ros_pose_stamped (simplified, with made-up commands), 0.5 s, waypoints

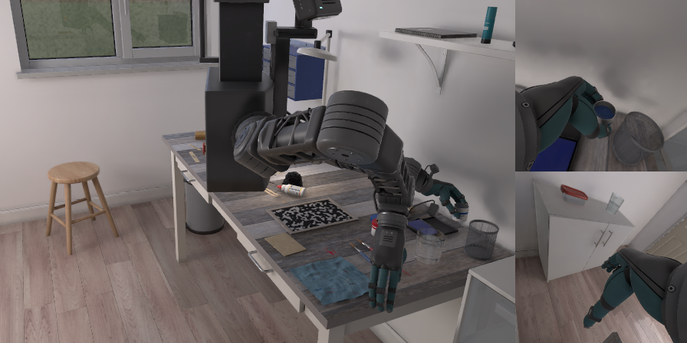R 319 -409 149, 9 -5 -99, -50 -87 0, 96, tips 15 -12 123, 21 106 124, 4 106 125, -13 107 122. L 705 54 104, 51 -51 -69, -70 -71 0, 38, tips 15 -19 124, 23 -71 125, 6 -73 125, -10 -42 56. Base. Camera -50 -1244 772, 8 92 -37, 100 -7 2
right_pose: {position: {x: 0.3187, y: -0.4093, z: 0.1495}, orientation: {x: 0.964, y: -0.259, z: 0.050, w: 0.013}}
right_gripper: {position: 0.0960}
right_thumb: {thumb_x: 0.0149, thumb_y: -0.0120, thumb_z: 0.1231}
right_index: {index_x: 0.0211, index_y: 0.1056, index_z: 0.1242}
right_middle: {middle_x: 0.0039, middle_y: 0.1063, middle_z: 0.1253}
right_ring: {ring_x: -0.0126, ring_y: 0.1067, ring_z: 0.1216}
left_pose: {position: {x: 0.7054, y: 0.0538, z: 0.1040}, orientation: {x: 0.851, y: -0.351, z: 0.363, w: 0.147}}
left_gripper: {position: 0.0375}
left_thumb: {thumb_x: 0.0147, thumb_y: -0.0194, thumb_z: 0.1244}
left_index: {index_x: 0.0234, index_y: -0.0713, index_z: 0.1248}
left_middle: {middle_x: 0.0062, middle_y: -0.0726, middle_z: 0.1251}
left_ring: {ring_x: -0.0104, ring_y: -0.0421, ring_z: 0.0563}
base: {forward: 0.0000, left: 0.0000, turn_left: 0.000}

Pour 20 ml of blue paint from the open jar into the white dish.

right_pose: {position: {x: 0.3180, y: -0.4094, z: 0.1495}, orientation: {x: 0.964, y: -0.259, z: 0.050, w: 0.013}}
left_pose: {position: {x: 0.5905, y: 0.0456, z: 0.1415}, orientation: {x: 0.851, y: -0.351, z: 0.362, w: 0.148}}
left_gripper: {position: 0.0230}
left_thumb: {thumb_x: 0.0160, thumb_y: -0.0339, thumb_z: 0.1214}
left_index: {index_x: 0.0226, index_y: -0.0651, index_z: 0.1235}
left_middle: {middle_x: 0.0061, middle_y: -0.0652, middle_z: 0.1231}
left_ring: {ring_x: -0.0104, ring_y: -0.0423, ring_z: 0.0559}
base: {forward: 0.0000, left: 0.0003, turn_left: 0.000}
